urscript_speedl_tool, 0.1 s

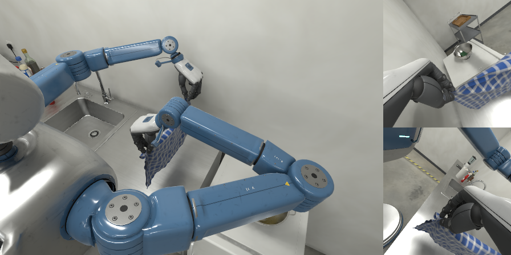R -163 716 563, -1 100 2, -90 -2 44, 0, tips 26 57 177, 36 77 179, 8 66 176, -15 60 80, -31 60 72. L 11 706 907, -1 100 -1, -90 0 44, 0, tips 22 -51 178, 36 -69 178, 12 -71 179, -14 -61 79, -31 -59 72. Camera 1149, 2 72 69, 100 -3 0

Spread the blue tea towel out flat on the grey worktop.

speedl(in_tool([0.001, -0.199, 0.011, 0.00, 0.00, 0.00]), a=5) # right
rq_move(255) # right
set_thumb([0.000, 0.000, 0.000]) # right
set_index([0.000, 0.000, 0.000]) # right
set_middle([0.000, 0.000, 0.000]) # right
set_ring([0.000, 0.000, 0.000]) # right
set_little([0.000, 0.000, 0.000]) # right
speedl(in_tool([-0.003, -0.200, 0.014, 0.00, 0.00, 0.00]), a=5) # left
rq_move(255) # left
set_thumb([0.000, 0.000, 0.000]) # left
set_index([0.000, 0.000, 0.000]) # left
set_middle([0.000, 0.000, 0.000]) # left
set_ring([0.000, 0.000, 0.000]) # left
set_little([0.000, 0.000, 0.000]) # left
